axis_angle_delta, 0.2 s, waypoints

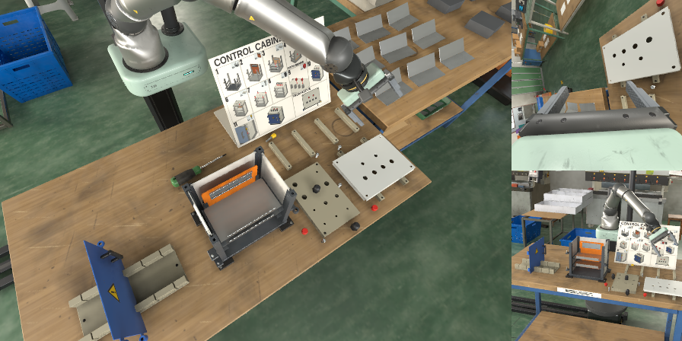R 696 477 215, 44 59 -68, -9 -72 -68, 110. Base. Camera 935 -81 750, -40 26 -88, 52 86 2

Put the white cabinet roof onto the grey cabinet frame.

position: 0.2 3.5 -2.1; rotation: 0.84 -0.06 -0.55 13.9; gripper: 11.0
